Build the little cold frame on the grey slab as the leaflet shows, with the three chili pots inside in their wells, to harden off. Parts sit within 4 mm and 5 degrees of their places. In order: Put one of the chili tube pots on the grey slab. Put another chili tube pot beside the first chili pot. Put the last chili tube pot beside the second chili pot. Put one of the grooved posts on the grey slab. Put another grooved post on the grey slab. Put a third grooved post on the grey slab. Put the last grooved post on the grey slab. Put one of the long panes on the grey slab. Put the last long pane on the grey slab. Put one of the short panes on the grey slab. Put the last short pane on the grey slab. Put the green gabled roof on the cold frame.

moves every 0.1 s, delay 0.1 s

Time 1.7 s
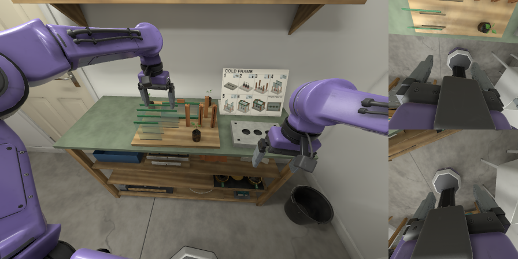C544 R557590305500600500599500483094e615531244 L466579366500600500598500482094e430519290 E510544

hold
L500499500
R500501500e501497501 L500496500e500496500
Re502494502 L500491500e500491500
Re503491503 L500486500e500486500
Re503488505 L500482500e500481500
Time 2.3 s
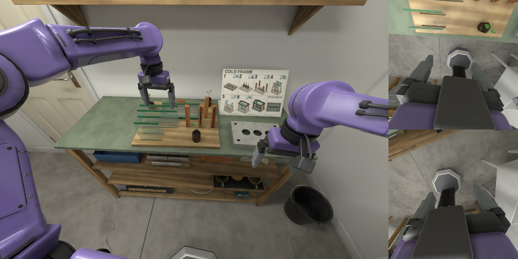C544 R557591305500600500599500483094e615531244 L466579366500600500598500482094e430519290 E510544

Re504485505 L500478500e500478500
Re504483506 L500475500e500475500
Re504482507 L500474500e500474500
Re504482507 L500474500e500473500
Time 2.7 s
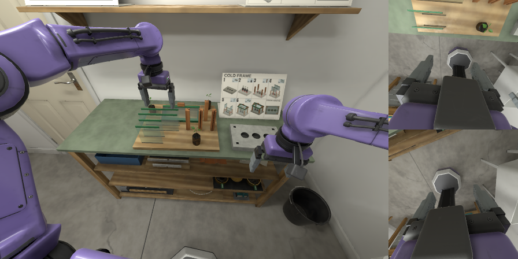C544 R557598305500600500599500483094e616534245 L466579366500600500598500482094e430520290 E510544

Re503482507 L500475500e500474500
Re503484506 L500477499e500476500
R500499500e502486505 L500480499e500480500
Re502489504 L500484500e500484500
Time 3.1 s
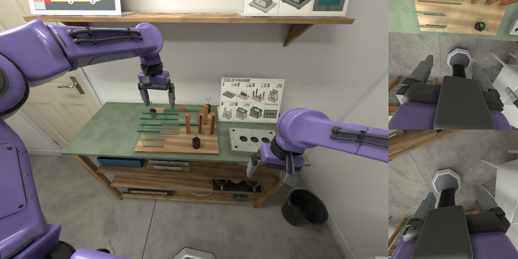C544 R557606305500600500599500483094e617536248 L466579366500600500598500482094e430520290 E510544

L500489500e500489500
hold
hold
hold
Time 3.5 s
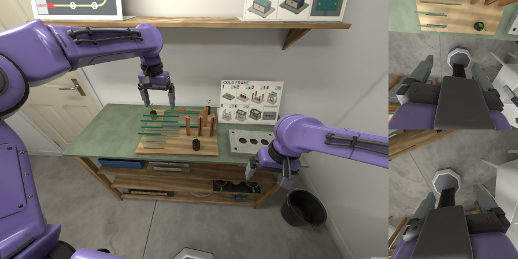C544 R557610305500600500599500483094e617537249 L466579366500600500598500482094e430519290 E510544

hold
L490499494
L478499488
L461499479
L448499473
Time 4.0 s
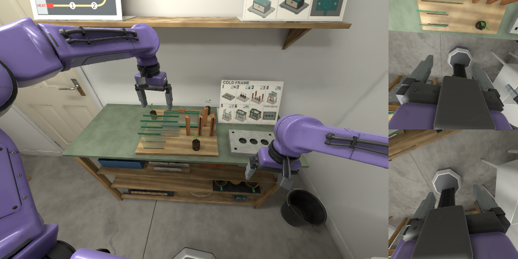C544 R557610305500600500599500483094e617537249 L462579364500600500598500482094e427518289 E510544

L440500468
L437500466e450499463
L441500468
L447500471
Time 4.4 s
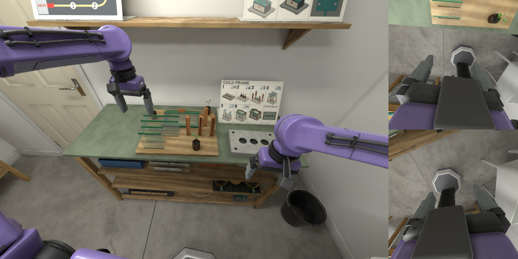C544 R557609305500600500599500483094e617537249 L444579355500600501598500482094e414515279 E510544

L451501473e442527478
L450501473e423556487
L447500472e415580493
L441500472e425590493
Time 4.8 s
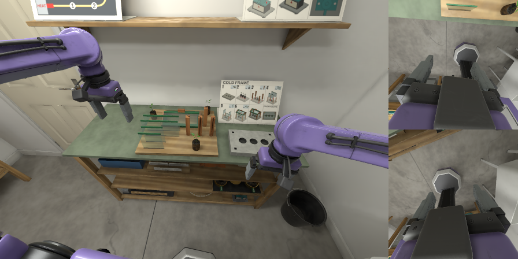C544 R557609305500600500599500483094e617537249 L428579346501600500598499482094e396522270 E510544

L438500472e441590492
L445500475e460577492
L457500480e475558493
L472500488e487536495
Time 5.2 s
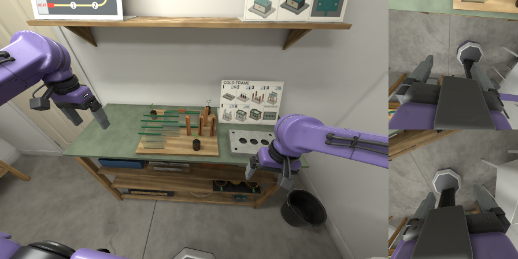C544 R557609305500600500599500483094e618537249 L412579337501600501598499482094e375549268 E510544

hold
L493501498
hold
hold
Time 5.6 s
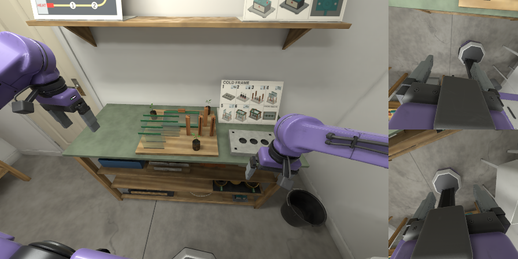C544 R557609305500600500599500483094e617537249 L406579335501600501598500482094e372558266 E510544

hold
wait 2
B500500502
B500500510
B500500523
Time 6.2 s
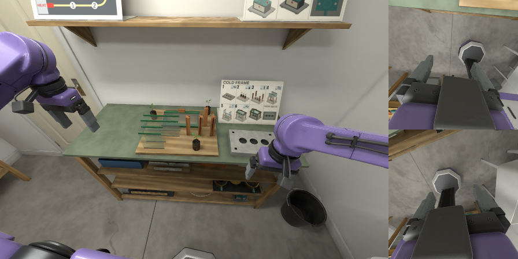C544 R557609305500600500599500483094e617537249 L406579335500600500598500482094e372558267 E510544

L499500499 B500500537
R498499500 B500500548
L497500499 B500500558
L498500499 B500500566
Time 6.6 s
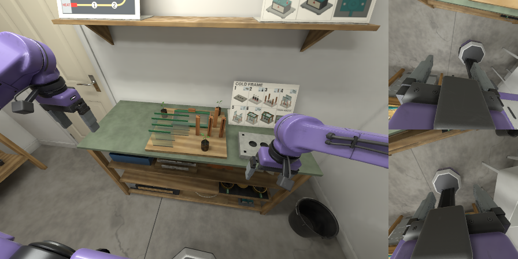C544 R557609305500600500599500483094e617537249 L406579335500600500598500482094e371558266 E510544

R499500500 B500500573
B500500576
L499500499 B500500577
B500500575
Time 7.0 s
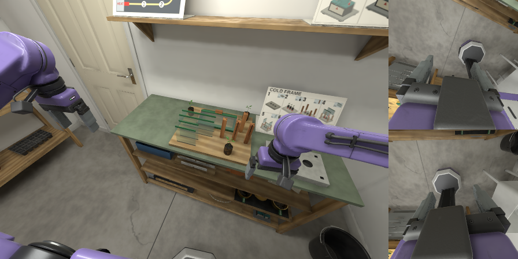C544 R557609305500600500599500483094e617537249 L406579335500600500598500482094e372559266 E510544

B500500571
B500500564
B500500555
L502499500 B500500544
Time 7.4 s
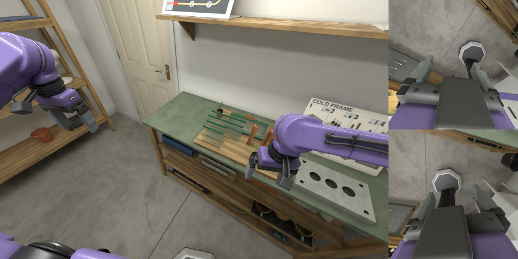C544 R557609305500600500599500483094e617537249 L405579335500600500598500482094e372559266 E510544

B500500533
B500500520
R502500499 L502499501 B501500508
B506500503
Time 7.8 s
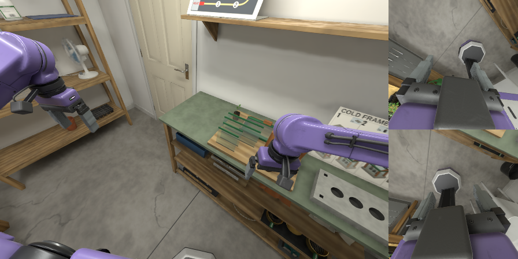C544 R557609305500600500599500483094e617537249 L406579335500600500598500482094e372559266 E510544

L502500501 B515500505
B526500511
B536500516
B544501520
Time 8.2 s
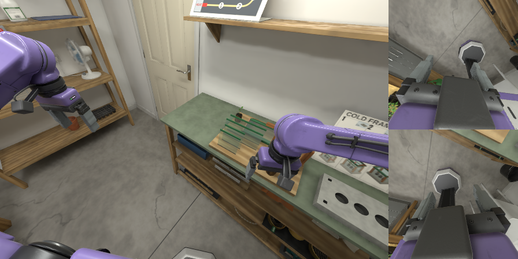C544 R557609305500600501599500483094e617537250 L406578335500600501598500482094e372558268 E510544

B551501523
B557501525
B562501527
L500500500 B566502530
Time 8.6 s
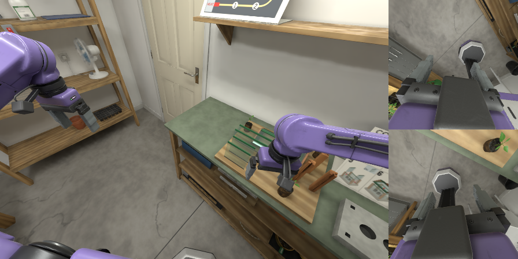C544 R557609305500600500599500483094e617537249 L406579335500600500598500482094e372558267 E510544

B569502531
B570502530
R499500501 B569502529
B566502529
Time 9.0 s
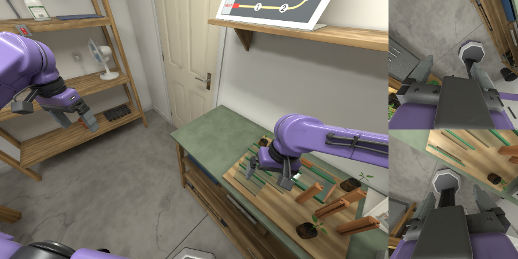C544 R557609305500600500599500483094e617537248 L406579335500600500598500482094e371559266 E510544

B563502527
B558501525
B551501522
B543501519
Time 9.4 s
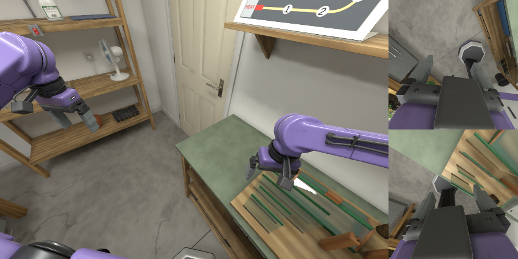C544 R557609305500600500599500483094e617537248 L406579335500600500598500482094e371558266 E510544

B535501516
L500498497 B527501511
B517500506
hold
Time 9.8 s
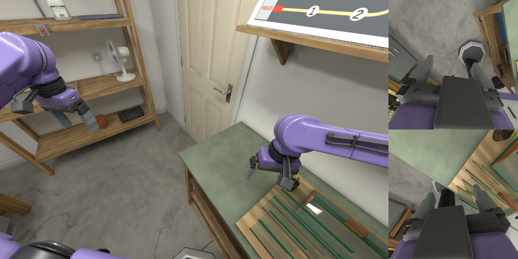C544 R557609304500600500599500483094e617537248 L406579335500600500598500482094e372558265 E510544

hold
hold
hold
hold
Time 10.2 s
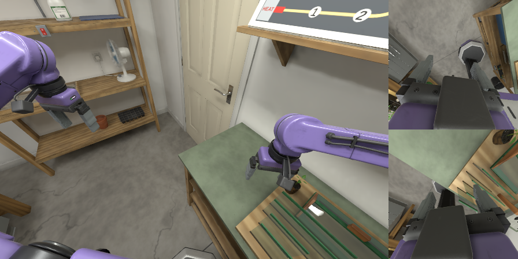C544 R557609305500600500599500483094e617537249 L406578335500600500598500482094e372558267 E510544

hold
hold
hold
hold
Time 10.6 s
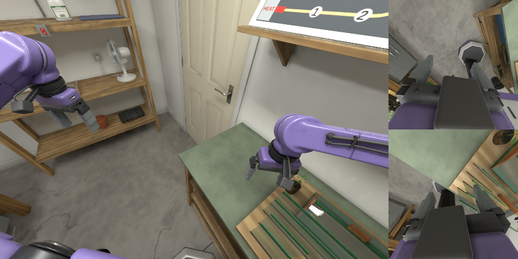C544 R557609305500600500599500483094e617537248 L406579335500600500598500482094e372558266 E510544

E492500
E469501
E436502
E403504
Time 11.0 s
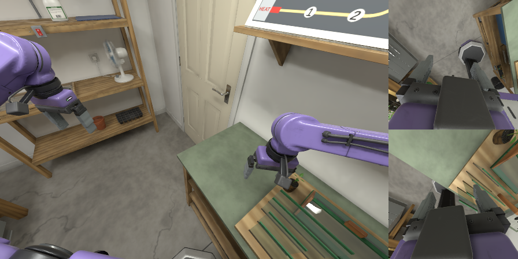C544 R554609307500600500599500486094e616537253 L402579332500600500599500486094e371558262 E508544

E380505
E373505
E383504
E410503
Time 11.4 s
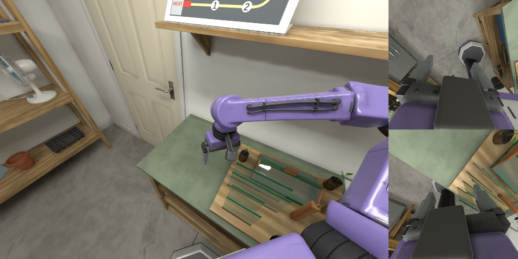C545 R515609323500600500595500531094e594536303 L367578279500600500595500531094e369558202 E482545

E445502
hold
hold
hold
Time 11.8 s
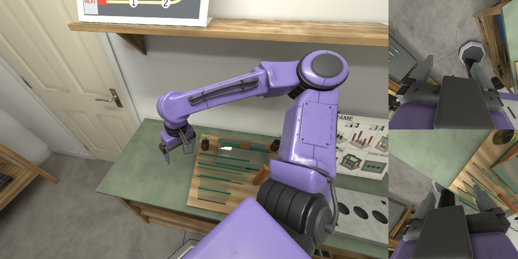C546 R485609324500600500581500559094e567536328 L359578236500600500581500559094e384558164 E464546

hold
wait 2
R505504509500500500497
R511509519500500500492
R518516532
